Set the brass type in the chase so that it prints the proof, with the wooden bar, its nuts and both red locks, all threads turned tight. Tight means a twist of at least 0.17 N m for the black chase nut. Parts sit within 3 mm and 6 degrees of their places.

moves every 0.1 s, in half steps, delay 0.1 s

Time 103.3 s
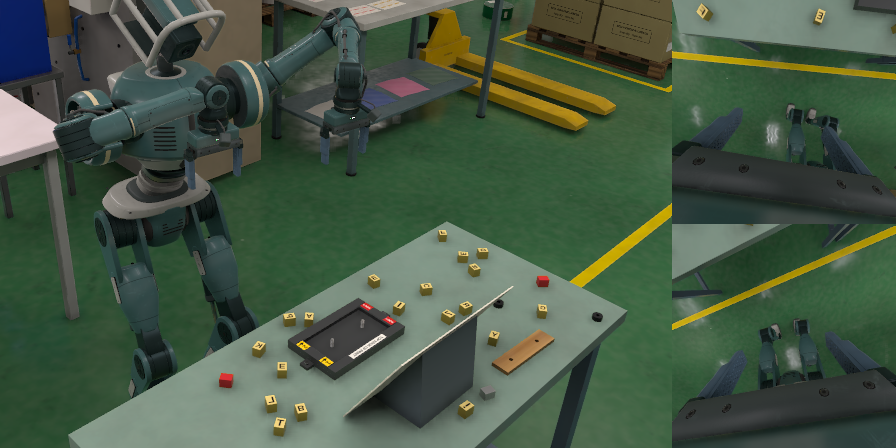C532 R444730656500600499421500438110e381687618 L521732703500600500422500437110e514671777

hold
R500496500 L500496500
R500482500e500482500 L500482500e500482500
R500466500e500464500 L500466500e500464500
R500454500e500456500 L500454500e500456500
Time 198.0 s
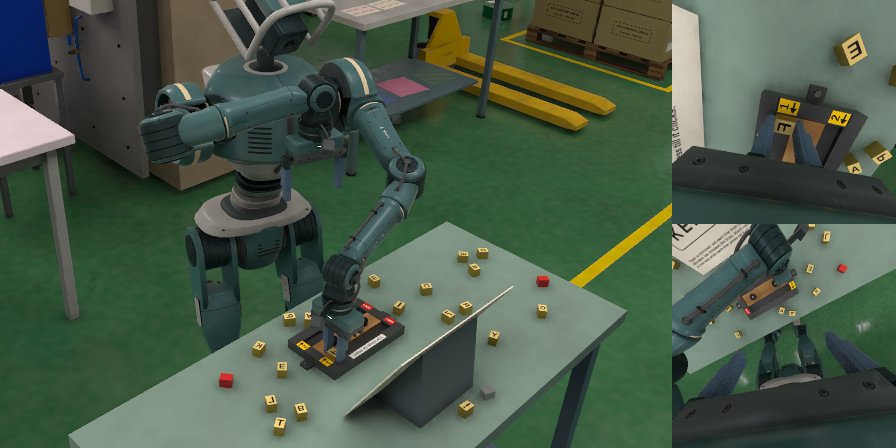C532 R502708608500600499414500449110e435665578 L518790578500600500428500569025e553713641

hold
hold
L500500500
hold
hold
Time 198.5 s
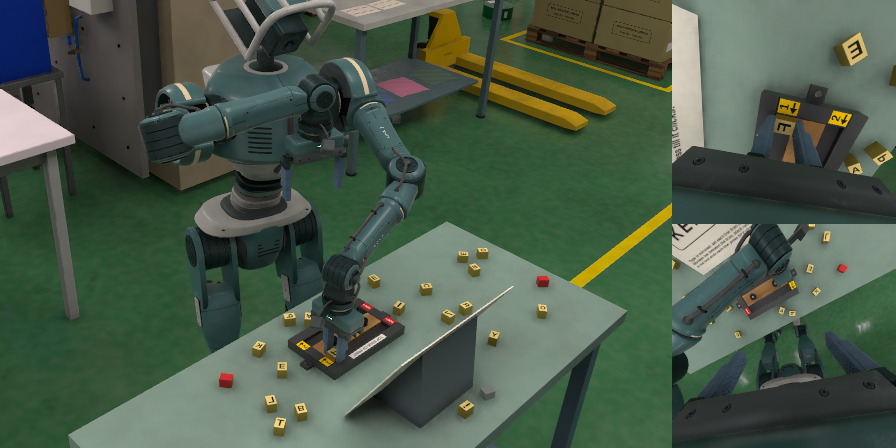C532 R501708608500600499414500449110e435665578 L518791578500600500428501569025e553713641

hold
L499500498500500500510
L499500498500500500503
L500494500500500500510
L501480502
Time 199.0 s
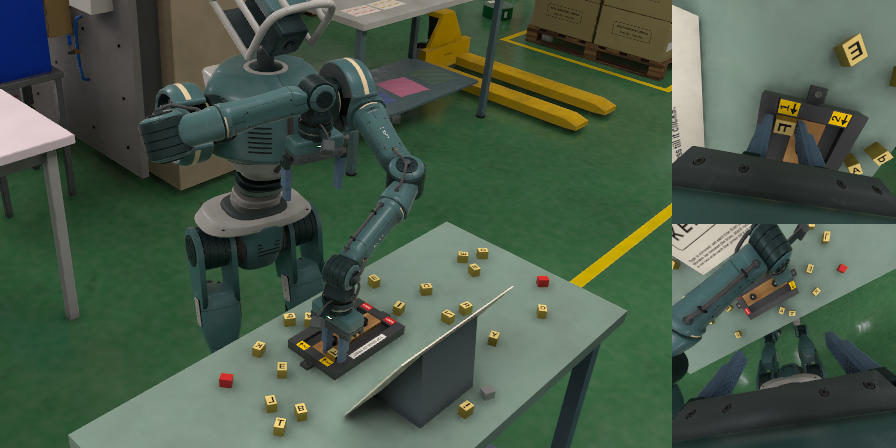C532 R501708608500600500414500449110e435665578 L518790578500600499428501569028e553713641

L510470505500496500500
L529474519500486500500
L555484536500474500500
L581494555500460500500
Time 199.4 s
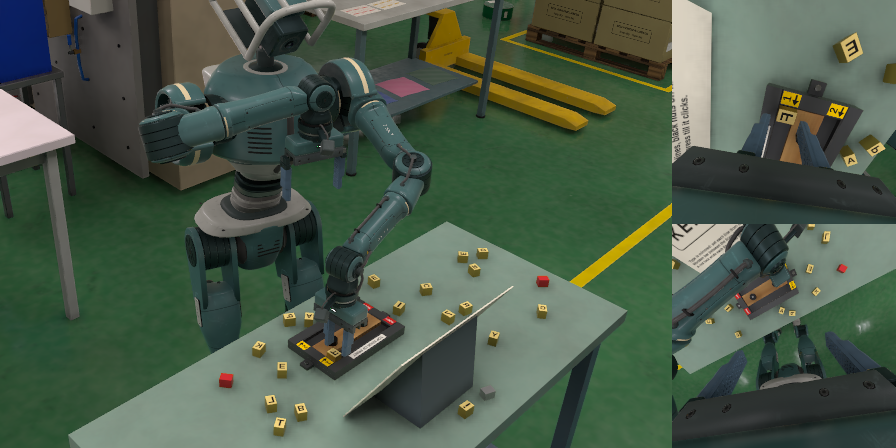C532 R501708608500600500414500449110e435665578 L521785580501600499424501565039e558710643

L600500568502450501500e594488568
L609502572502446501500e590486575
L610502573500444500500e584486585
L610502573500444500500e572492587
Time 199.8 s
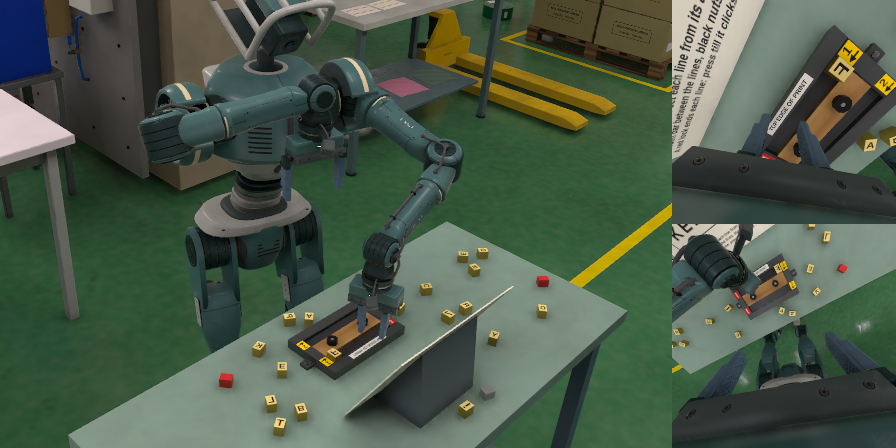C532 R502708608500600500414500449110e435665578 L542785594500600500406500535039e577707656

L612502573502444501500e563492592
L610502573502446501500e552494589
L610500573502446499500e545490593
L610500573500444500500e536490592
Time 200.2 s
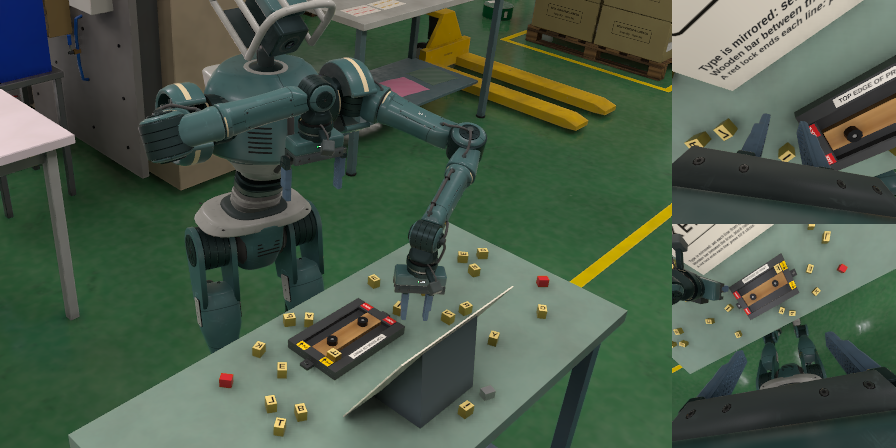C532 R502708608500600500414500449110e435665578 L566785610500600500400500493039e592706677

L605502571500446500500e527490584
L594502564502454499500
L578500550502462499500
L552500533500474500500
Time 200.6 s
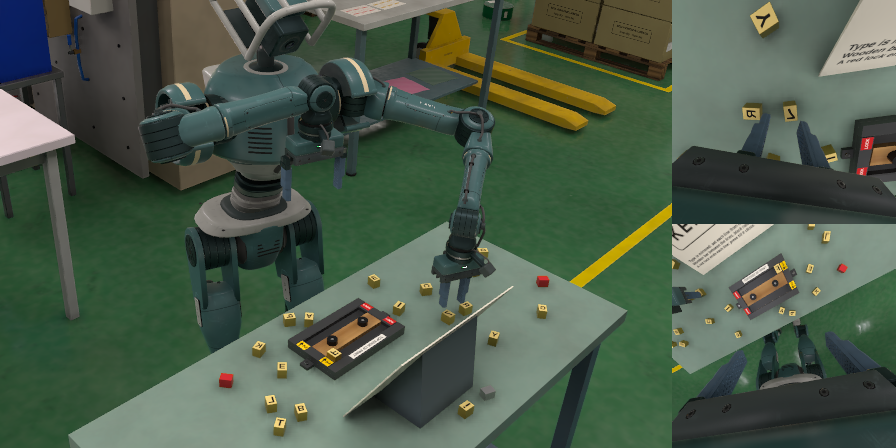C532 R502708608500600500414500449110e435665578 L589785626500600500411500454039e598703696

L529500519500486500500
L513502509500494500500
L506502505
hold
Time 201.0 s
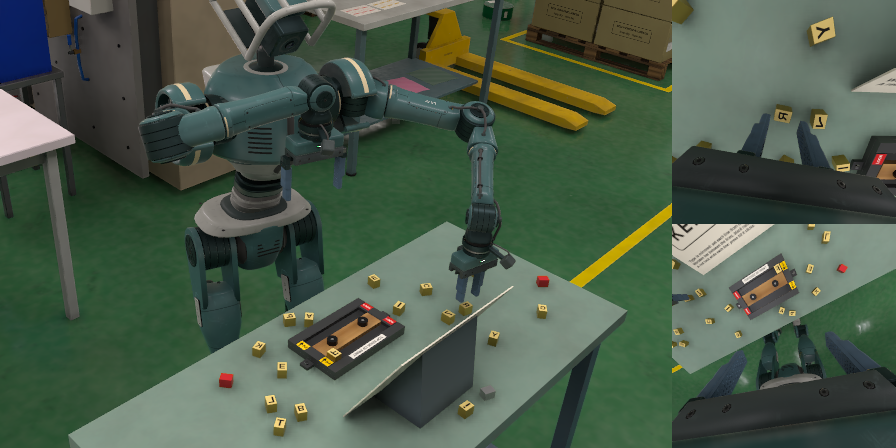C532 R501708608500600500414500449110e435665578 L597785631500600500418499443039e599703701

hold
L498516501
L498534501502502499500
L500538500
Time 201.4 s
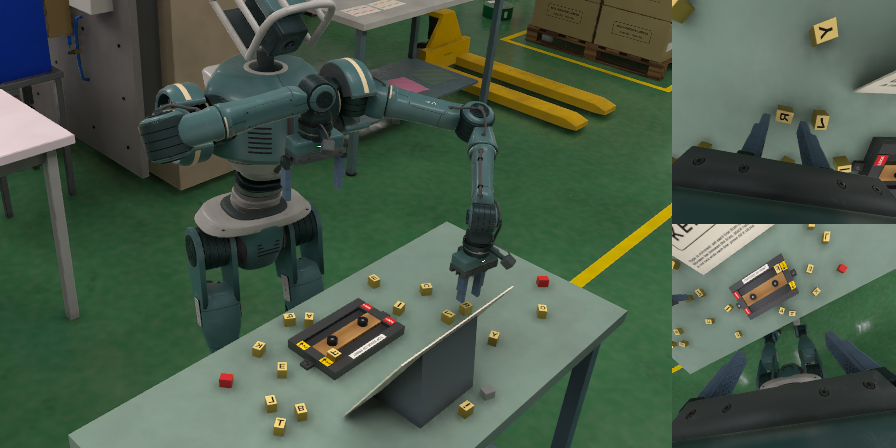C532 R501708608500600499414500449110e435665578 L597787631500600500418500442039e599704701

L500532500500500500478
L500520500
hold
L500500500
